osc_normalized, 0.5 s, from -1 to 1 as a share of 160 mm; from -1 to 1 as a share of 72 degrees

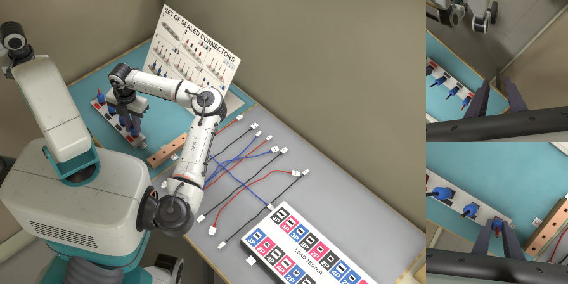R 424 42 54, 0 0 -100, -16 -99 0, 24. L 371 311 194, 0 0 -100, -33 94 0, 34. Base. Camera -412 -464 1278, 57 15 -81, 26 -97 0

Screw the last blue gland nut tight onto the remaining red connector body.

[0.000, 0.003, -0.001, 0.002, 0.000, -0.800, 0.80, 0.000, 0.000, 0.000, 0.000, 0.000, 0.000, 0.46, 0.000, 0.000, 0.000]
